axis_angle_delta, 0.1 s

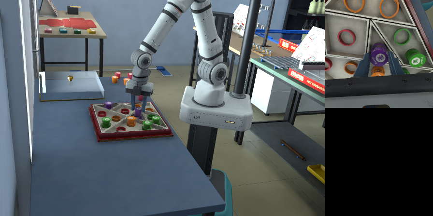R 316 -300 847, -1 1 -100, 7 100 0, 37. Base. Camera 1694 -30 1478, -91 -11 -40, -16 98 9

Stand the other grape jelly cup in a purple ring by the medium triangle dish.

position: 0.0 0.0 -1.3; gripper: 3.1
base: 0.0 0.0 0.0
